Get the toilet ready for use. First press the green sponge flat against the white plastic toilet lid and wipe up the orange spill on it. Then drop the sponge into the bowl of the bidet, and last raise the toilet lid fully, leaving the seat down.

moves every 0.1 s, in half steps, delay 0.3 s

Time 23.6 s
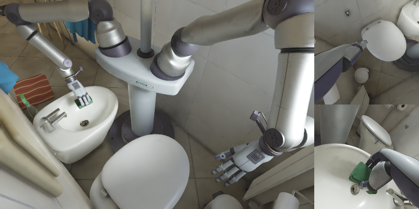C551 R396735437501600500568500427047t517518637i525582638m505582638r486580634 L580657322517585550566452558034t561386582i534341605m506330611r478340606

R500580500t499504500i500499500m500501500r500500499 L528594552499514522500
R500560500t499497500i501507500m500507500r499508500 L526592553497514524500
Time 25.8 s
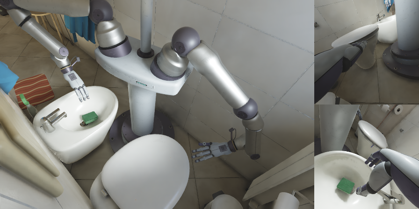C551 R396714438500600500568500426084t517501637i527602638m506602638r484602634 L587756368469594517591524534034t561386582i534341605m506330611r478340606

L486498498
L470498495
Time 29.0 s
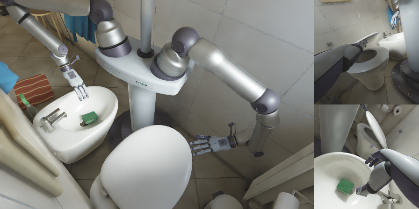C551 R396712438500600500568500426084t516501637i527602638m505602638r484602634 L571728362450586512583545533034t561386582i534340603m505330611r478340606

L457406469500494500500i499504505
L454406466500494498500i500504504
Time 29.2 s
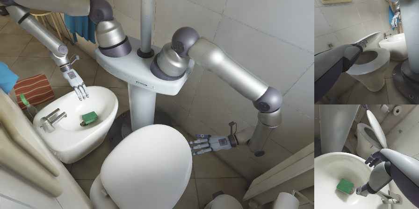C551 R396712438500600500568500426084t516501637i527602638m505602638r484602634 L570724361449585511583545533034t561386582i534339603m505331611r478340606

L448408464500492496500m500492488
L444410461503492494500i499506507
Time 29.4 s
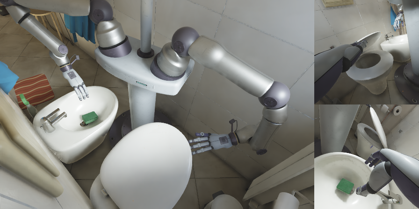C551 R396712438500600500568500426084t516501637i527602638m506602638r484602634 L567715358449585510582545534035t561386582i534338601m506331611r478340606

L442416461503492492500i499508511m500491487
L439418457501492492500i499510513m500490485
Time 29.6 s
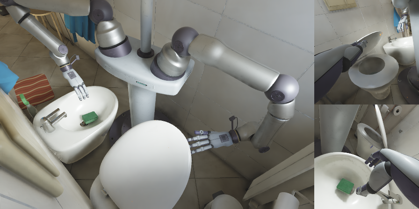C551 R396712438500600500568500426084t516501637i527602638m506602638r484602634 L563704355448585509581546536036t561386582i534337599m506330611r478340606

L437424454501492490500i498511515
L433424450501492490500m500489485
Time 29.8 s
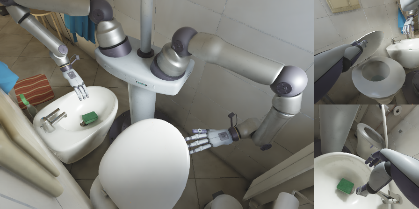C551 R396712438500600500568500426084t516501637i527602638m506602638r484602634 L556692349448585507580545540037t561386582i534335595m505331610r478340606

L432430448501492490500i498513518m500488484
L432436446501494490500i498514519m500488485
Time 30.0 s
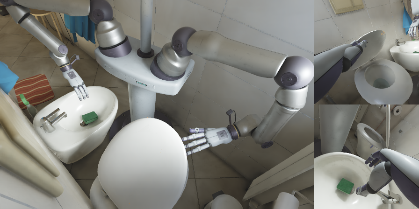C551 R396712438500600500568500426084t516501637i527602638m505602638r484602634 L552685346448585506578544543037t561386582i535334594m506331611r478340606

L426440441501494488500i498516521m500489485
L425444439501494488500i498517522m500488485
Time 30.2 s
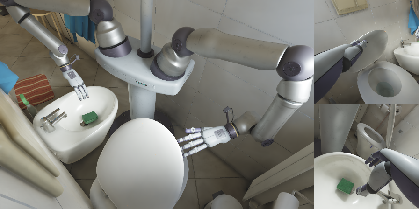C551 R396712438500600500568500426084t516501637i527602638m506602638r484602634 L545676340449586504577543547036t561386582i535333593m506332612r478340606

L425450437501494488500i498518524m500488483
L425448433501494490500i500501501
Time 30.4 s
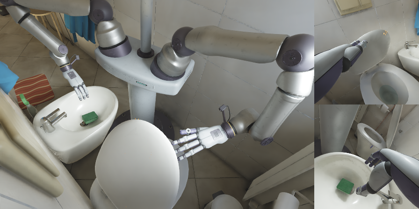C551 R396712438500600500568500426084t516501637i527602638m505602638r484602634 L539669334450587503576541551036t561386582i535333593m506333615r478340606

L427452433501494494500i501495494m500497494
L427460431500494496500i501493492
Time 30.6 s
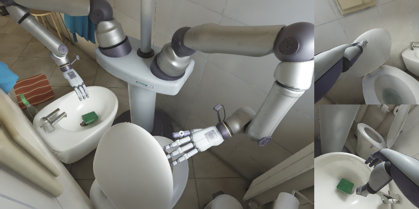C551 R396712438500600500568500426084t516501637i527602638m505602638r484602634 L531663328453588503575538554034t561386582i533344609m506327607r478340606

L429468431500494496500m500500501
L433474432500496496500i500497497m500501502
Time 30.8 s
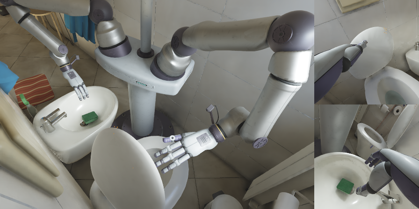C551 R396712438500600500568500426084t516501637i527602638m505602638r484602634 L521656319457590503575534556034t561386582i533347613m505323601r478340606

L441482439500498496500m500502503
L446488443500498498500m500501502
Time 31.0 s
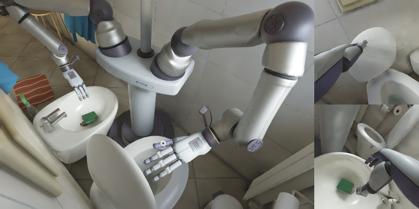C551 R396712438500600500568500426084t516501637i527602638m506602638r484602634 L515653313458591502575533558036t561386582i533344608m505323601r478340606

L453494452m500502504
L459496455500500500500i500499499m500502504
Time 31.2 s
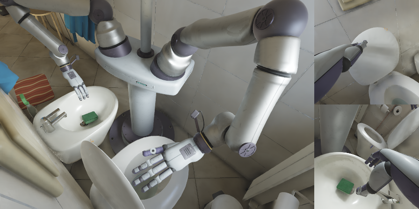C551 R396712438500600500568500426084t516501637i527602638m505602638r484602634 L508650305459591502574531559037t561386582i533342606m505324602r478340606

L466498462500500498500m500504505
L471498470
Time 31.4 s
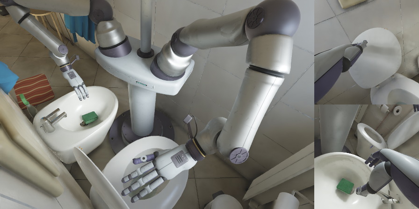C551 R396712438500600500568500426084t516501637i527602638m506602638r484602634 L502649299461592503574530560036t561386582i534341605m505325604r478340606

L484498484m500503503
L497500494
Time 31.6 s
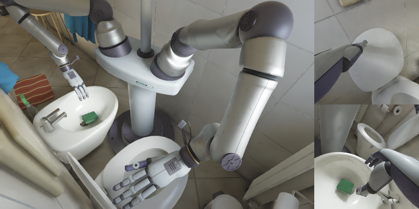C551 R396712438500600500568500426084t516501637i527602638m505602638r484602634 L498649294461592503574530560036t561386582i534341605m505326606r478340606

hold
hold
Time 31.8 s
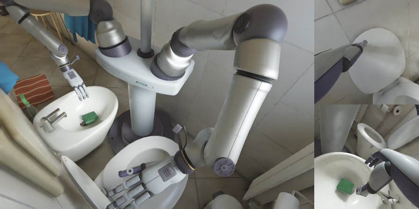C551 R396712438500600500568500426084t516501637i527602638m505602638r484602634 L494649291461592503575529560035t561386582i534340604m506329609r478340606

L517500512
L536500522
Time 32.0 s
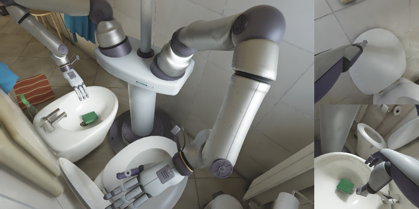C551 R396712438500600500568500426084t517501637i527602638m506602638r484602634 L494649290461592503575529560034t561386582i534340604m505330610r478340606

L555500532
L568500542
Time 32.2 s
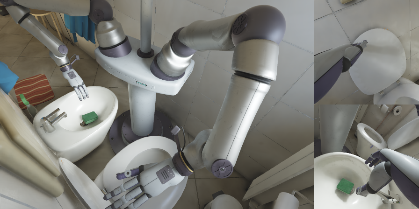C551 R396712438500600500568500426084t517501637i527602638m506602638r484602634 L494649290461592503575529560034t561386582i534340604m506330611r478340606

L573502545
L571502545
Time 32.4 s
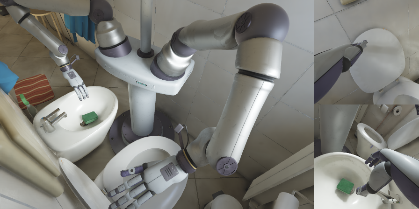C551 R396712438500600500568500426084t516501637i527602638m505602638r484602634 L498649292461592503574529560034t561386582i534340604m505330611r478340606

L556502535
L539500525
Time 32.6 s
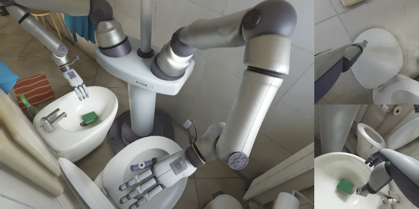C551 R396712438500600500568500426084t516501637i527602638m506602638r484602634 L505648297461592502574530560034t561386582i534340604m505330611r478340606

L521500512
hold
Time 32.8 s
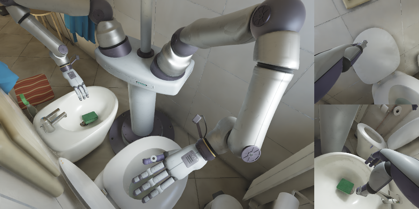C551 R396712438500600500568500426084t516501637i527602638m506602638r484602634 L512649302461592502574530560034t561386582i534340604m505330611r478340606

L500500500
hold
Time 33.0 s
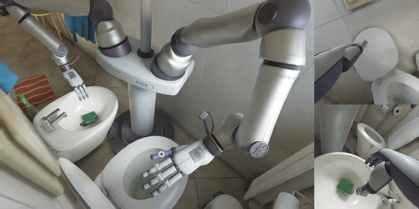C551 R396712438500600500568500426084t517501637i527602638m506602638r484602634 L517649305461592502574530560034t561386582i534340604m505330611r478340606

hold
hold
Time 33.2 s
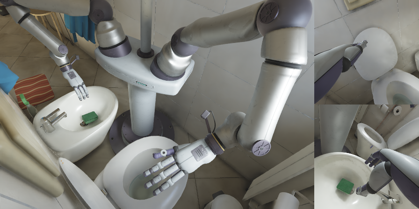C551 R396712438500600500568500426084t516501637i527602638m505602638r484602634 L518649305461592503574530560034t561386582i534340604m505330611r478340606

hold
hold
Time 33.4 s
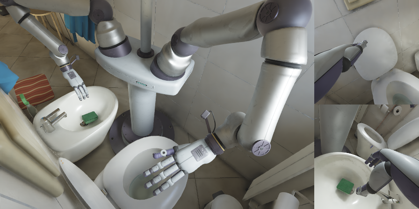C551 R396712438500600500568500426084t517501637i527602638m505602638r484602634 L518649305461592503574530560034t561386582i534340604m506330611r478340606

hold
hold
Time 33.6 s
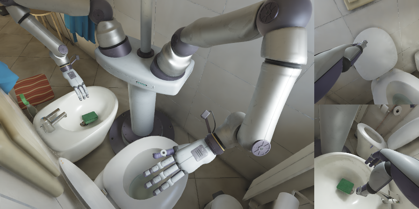C551 R396712438500600500568500426084t516501637i527602638m506602638r484602634 L518649305461592503574530560034t561386582i534340604m505330611r478340606

hold
hold
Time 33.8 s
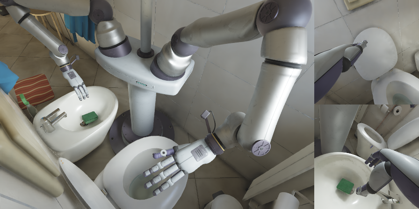C551 R396712438500600500568500426084t516501637i527602638m505602638r484602634 L518649305461592503574530560034t561386582i534340604m506330611r478340606

hold
hold
